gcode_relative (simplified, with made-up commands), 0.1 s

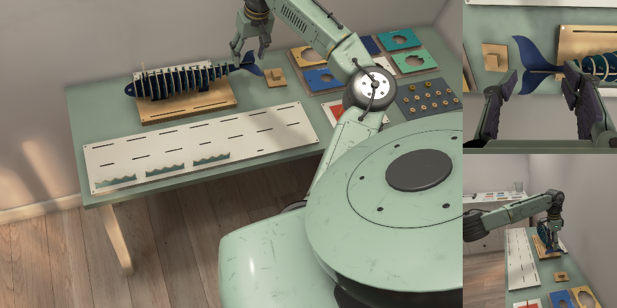R 812 -121 123, 0 0 -100, 0 100 0, 65. Base. Camera 48 266 971, 47 -24 -85, -31 -94 9

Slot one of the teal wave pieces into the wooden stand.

G91 G1 X-5.5 Y6.4 Z4.2 A-0.2 B-0.3 C0.0 S64.7
